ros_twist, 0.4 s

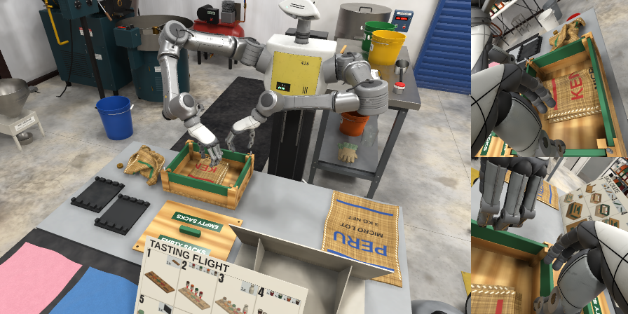R 638 -217 177, 1 3 -100, 35 93 3, 50, tips 13 18 134, 24 84 135, 6 84 135, -12 84 131. L 527 -125 188, 0 2 -100, -41 91 2, 49, tips 13 -18 134, 25 -84 135, 7 -83 135, -12 -85 131. Base. Camera 1535 186 918, -76 -25 -60, -33 94 2

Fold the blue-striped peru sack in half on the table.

right_twist: {linear: {x: -0.001, y: 0.131, z: 0.026}, angular: {x: -0.05, y: 0.03, z: -0.55}}
right_gripper: {position: 0.050}
right_thumb: {thumb_x: 0.000, thumb_y: 0.000, thumb_z: 0.000}
right_index: {index_x: 0.000, index_y: 0.000, index_z: 0.000}
right_middle: {middle_x: 0.000, middle_y: 0.000, middle_z: 0.000}
right_ring: {ring_x: 0.000, ring_y: 0.000, ring_z: 0.000}
left_twist: {linear: {x: 0.027, y: 0.217, z: 0.026}, angular: {x: -0.05, y: -0.02, z: 0.51}}
left_gripper: {position: 0.050}
left_thumb: {thumb_x: 0.000, thumb_y: 0.000, thumb_z: 0.000}
left_index: {index_x: 0.000, index_y: 0.000, index_z: 0.000}
left_middle: {middle_x: 0.000, middle_y: 0.000, middle_z: 0.000}
left_ring: {ring_x: 0.000, ring_y: 0.000, ring_z: 0.000}
cmd_vel: {linear: {x: 0.000, y: 0.000}, angular: {z: 0.000}}
